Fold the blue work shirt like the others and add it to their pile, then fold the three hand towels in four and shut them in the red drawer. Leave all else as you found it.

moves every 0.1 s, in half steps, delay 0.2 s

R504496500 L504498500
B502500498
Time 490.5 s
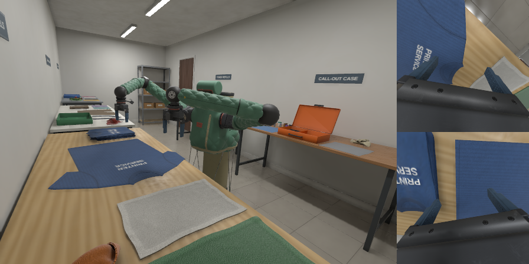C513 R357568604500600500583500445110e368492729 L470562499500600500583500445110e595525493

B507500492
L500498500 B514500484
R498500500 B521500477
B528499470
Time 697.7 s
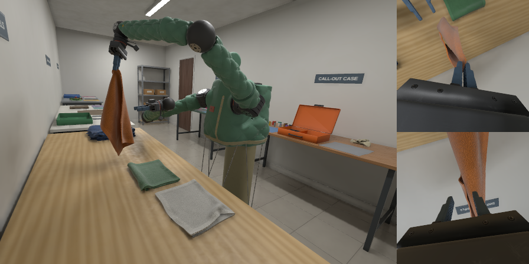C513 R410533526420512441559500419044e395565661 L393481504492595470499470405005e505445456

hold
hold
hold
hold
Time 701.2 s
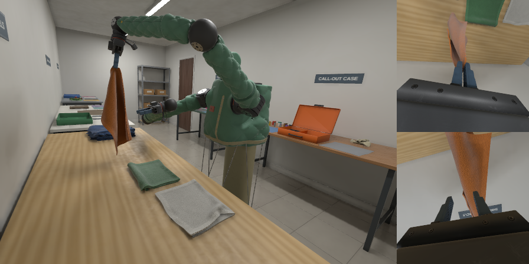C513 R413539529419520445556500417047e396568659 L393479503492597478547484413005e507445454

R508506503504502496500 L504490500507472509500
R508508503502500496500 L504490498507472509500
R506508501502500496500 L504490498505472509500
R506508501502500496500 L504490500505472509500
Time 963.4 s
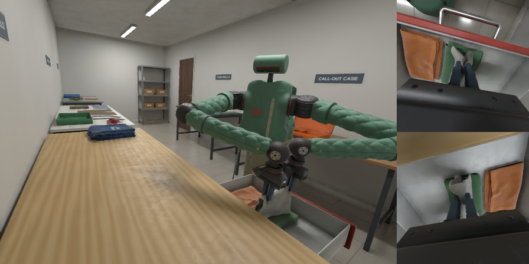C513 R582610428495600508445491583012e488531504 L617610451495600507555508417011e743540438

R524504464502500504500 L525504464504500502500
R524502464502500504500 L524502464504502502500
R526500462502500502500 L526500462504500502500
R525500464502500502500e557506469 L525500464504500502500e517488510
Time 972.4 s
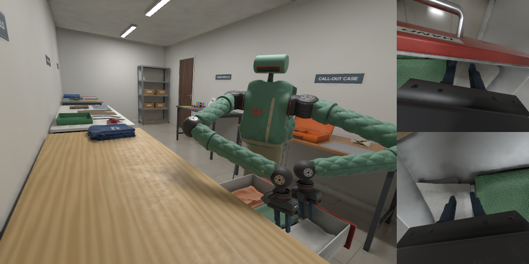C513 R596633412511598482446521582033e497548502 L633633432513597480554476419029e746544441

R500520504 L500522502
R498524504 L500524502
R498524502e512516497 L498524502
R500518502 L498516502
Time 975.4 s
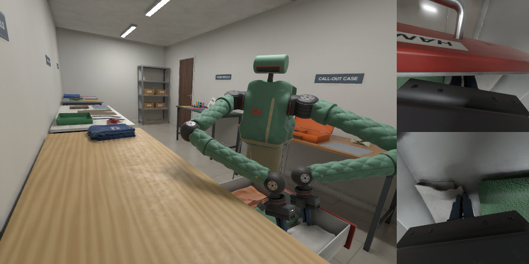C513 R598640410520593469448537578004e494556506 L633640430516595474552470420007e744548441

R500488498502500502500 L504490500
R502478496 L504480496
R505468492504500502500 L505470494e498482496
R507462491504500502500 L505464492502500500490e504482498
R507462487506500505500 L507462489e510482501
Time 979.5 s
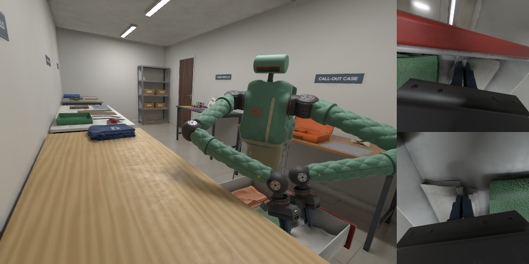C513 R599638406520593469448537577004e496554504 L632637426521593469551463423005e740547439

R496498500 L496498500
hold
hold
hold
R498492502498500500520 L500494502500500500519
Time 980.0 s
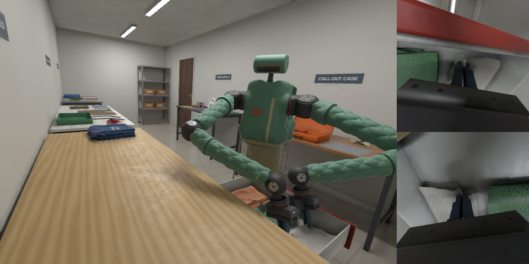C513 R597639405520593469448537577004e496555505 L631638425521593469551463423005e739548438

R498488502498500500523 L500492502500500500522
R497484506502500500500 L497488506500500502500
R495480510504500502508 L495482510502500502513
R491466513506500505500 L491468513506500505500
R486454517509500507507 L488458517511500507506
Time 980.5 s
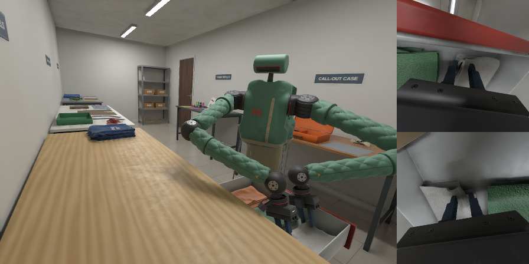C513 R597638405520593469448537577027e495554505 L631637425521593469551463423027e739547438

R487444515513500509500 L488450517513500509500
R487444511515500509507 L491448515515500509507
R489442507517500512500e518458476 L491446511517500512500e516474504
R487442505517500512507e520456476 L493444509517500512507
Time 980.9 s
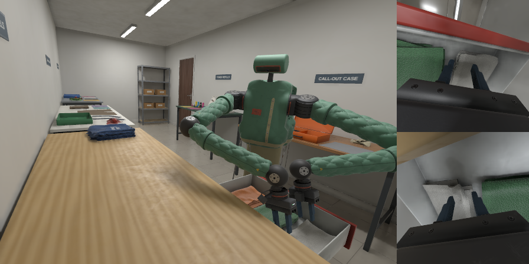C513 R594629408516596475447529580041e494547504 L629629428516596476553471420040e742545439

R487440505515500509500e520460478 L493442509515500509500
R485438509515500509506 L493442511513500509507
R485438511513500509500 L491442511513500509500
R487438509511500507507 L491442511511500507506
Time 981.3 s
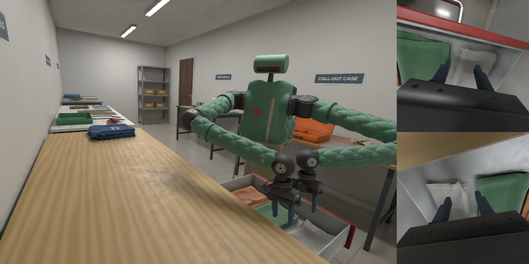C513 R592617409508599487445516582055e496537500 L627618430508599487555485418054e746539440

R487442509511500507500 L491444511511500507500
R487444509509500507500 L493446509509500507500
R491460507508500505500 L495460508508500505500
R493472505506500503500e511486493 L495472506
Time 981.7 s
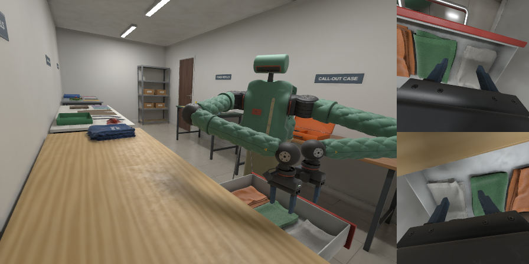C513 R589605410503600496445505583068e496529498 L625606432502600496555496417067e749535441

R496486504 L498486504502500500500
R498492502500500502503 L498494504500500500503
hold
L500496502500500500500
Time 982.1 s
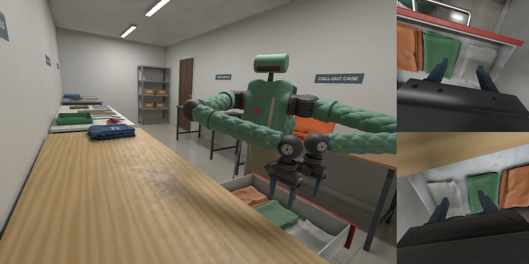C513 R588599411500600500445500583068e497524498 L625600433500600500555500417067e750533441

hold
hold
hold
R498496516498504500500 L500494500
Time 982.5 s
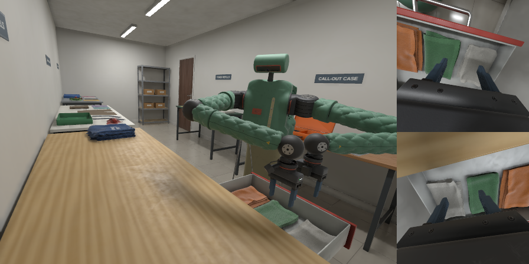C513 R588599411500600500445500583071e497524498 L625600433500600500555500417070e750533441

R499496530498510502496 L502488498
R501494550496518504500 L503478492
R503492571493526505494 L505472488500500500503
R504490583491528507500e479492514 L507470487
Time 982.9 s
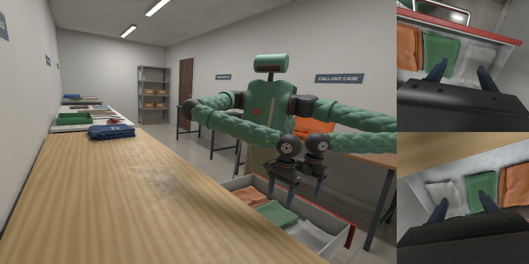C513 R588599415499600499449500586068e495524499 L625599432500600500555500417070e750532442

R504490587491530507500e479486514 L509468487500500500504
R506490585493530507500 L507466485
R504492587493532507495 L508466483
R508494581491530507500 L507468487
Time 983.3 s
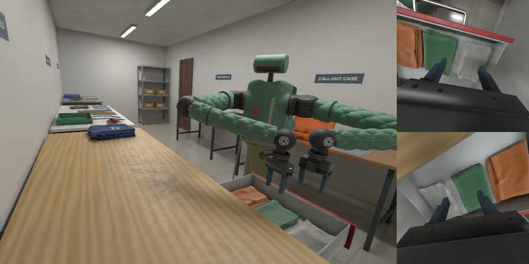C513 R589598432493599493468504595065e489521503 L627593429500600500555500417074e752531442

R515494578491530505500 L507470487500500500504e498484498
R526496569491530505500 L505472488e498488498
R533502559491530505497 L503474490
R543506552490530503500 L503478490
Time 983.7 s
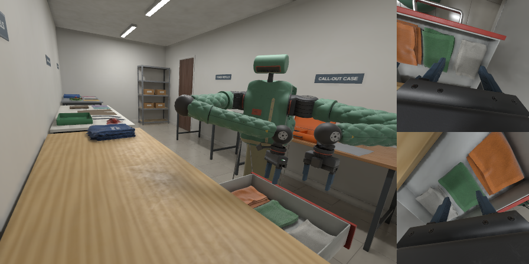C513 R591597446487599490487509599060e486520505 L628588425500600500555500417078e753528443

R548508549488530503500 L501478492500500500504
R552508549488530501500 L501478492
R552508547490532501497 L501478494
R550508545490530503500e551522469 L501478494
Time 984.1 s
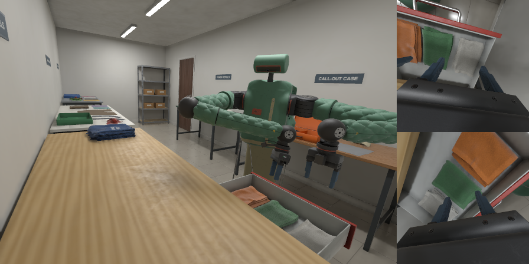C513 R600598459481597485511518598057e491522501 L629583423499600500555501417082e754526443

R552508547488530503500e557520467 L501478494498500500504
R552508547488530503500 L501478492
R552508545488530501497 L501478492500500500503
R550510543486530501500 L501476492
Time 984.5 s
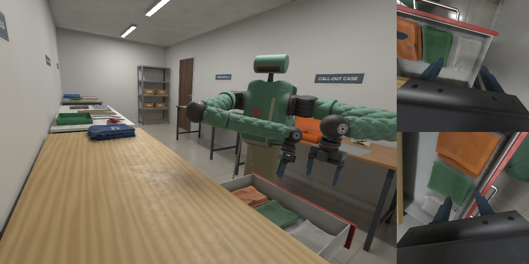C513 R610600467476595482530525592054e501526495 L629579421499600500555500416086e754525443

R548514541486528501500e561512472 L501478494
R545522532484524496500e552508477 L501480494
R540532524480520494496 L500480496498500500505
R537544516477518492500 L500480496
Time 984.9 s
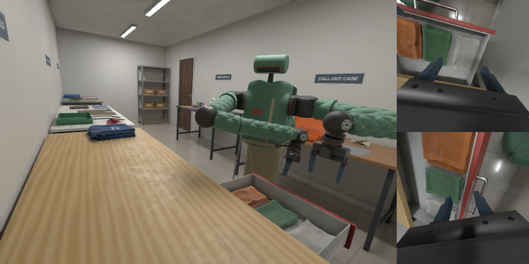C513 R621603476471593478548534581051e514531489 L630575419499600500555501417089e754524443

R535550507473516489500 L498482496
R532552503473512487500 L500482496
R532554503471512487500 L500482496500500500505
R532554503473512489500 L500482496
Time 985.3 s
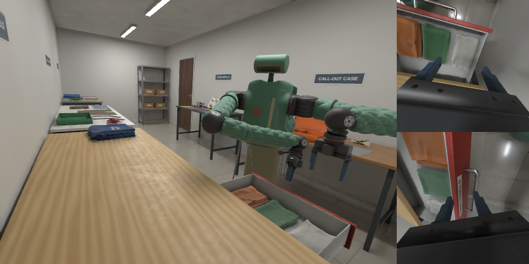C513 R629612479472590467561543567047e522538486 L630572417499600500555500417094e753523443

R530548501475510490497e532542499 L498482498
R522536502481506492500e522526498 L498486498
R514522503486504495500 L500490500
R506510503
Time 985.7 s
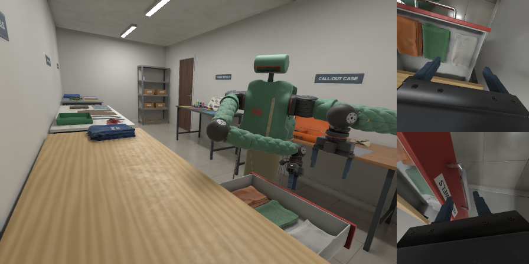C513 R637625478476584451571550551047e529548486 L630568416499600500555500416099e753522442

R502500502498500498500 L500496502
hold
hold
hold
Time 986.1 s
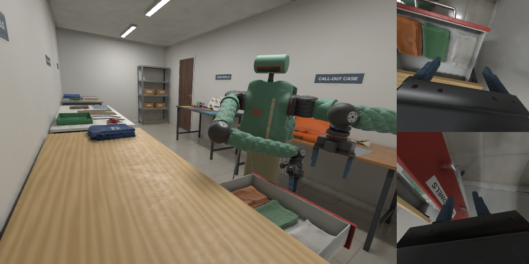C513 R638627479477582448572550548044e532550486 L631568415499600500555500417099e753522442

hold
R498502500
R496508496500500500494
R493518489
R491524485500500500495
R490530481
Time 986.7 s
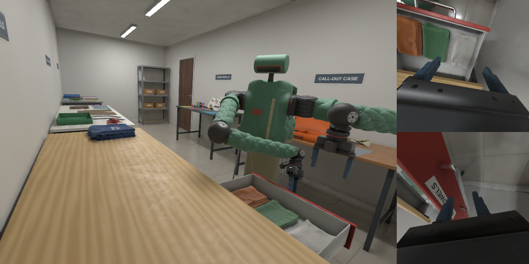C513 R638628478477582448572550548039e531551486 L631568415499600500555500417099e753522442

R490530481
R490530481
R492528483e498508504
R493522487
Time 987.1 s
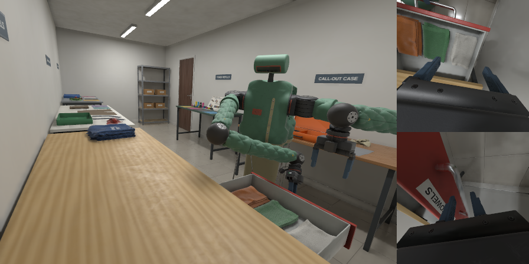C513 R636634474477582448572550548034e529553488 L631568415499600500555500417099e753522442

R495512493
hold
hold
R500498502500500500466
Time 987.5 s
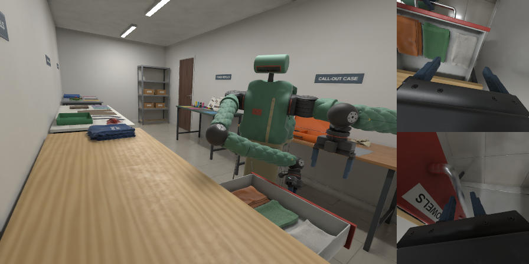C513 R634640471477582448572550548034e529554488 L631568415499600500555500417099e753522442

hold
hold
hold
hold
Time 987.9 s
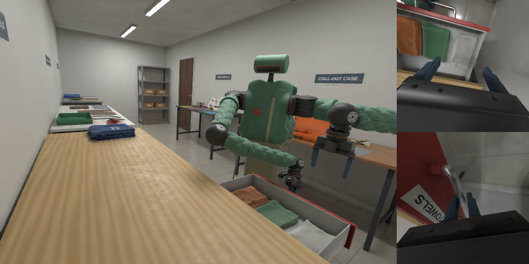C513 R634640470477582448572550548014e529554488 L631568415499600500555500416099e753522442

hold
R500498502
R496498498
R487498493498500500500
R475498484498500502500
R460498474
